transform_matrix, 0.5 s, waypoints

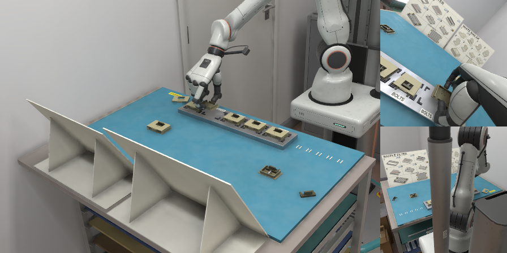R 450 -305 62, 4 1 -100, 100 0 4, 23, tips 24 36 155, 24 97 156, 9 64 89, -14 61 79, -31 60 72. Base. Camera 1663 766 904, -62 -60 -50, -66 74 -7
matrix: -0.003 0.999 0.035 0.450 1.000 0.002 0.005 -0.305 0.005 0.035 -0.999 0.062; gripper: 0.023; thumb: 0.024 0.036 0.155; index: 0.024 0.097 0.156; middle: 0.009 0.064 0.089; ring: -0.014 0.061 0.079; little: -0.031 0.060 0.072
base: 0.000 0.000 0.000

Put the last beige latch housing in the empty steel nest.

matrix: -0.003 1.000 0.027 0.449 1.000 0.003 0.001 -0.305 0.001 0.027 -1.000 0.045; gripper: 0.008; thumb: 0.024 0.041 0.153; index: 0.025 0.092 0.155; ring: -0.014 0.062 0.079
